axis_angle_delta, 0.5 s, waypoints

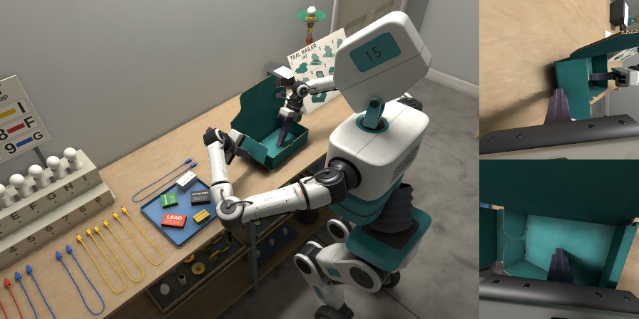R 475 -34 767, 0 50 -87, 1 -87 -50, 0. L 479 164 829, 1 -64 -77, 1 -77 64, 0. Base. Camera -308 919 1858, 54 -48 -69, -71 -71 -6

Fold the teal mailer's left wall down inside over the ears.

right position: 0.0 0.1 -0.7; rotation: -0.91 0.38 -0.17 0.3; gripper: 0.0
left position: 0.1 -4.6 1.0; rotation: 1.00 0.00 0.01 10.9; gripper: 0.0
base: 0.1 0.0 0.0
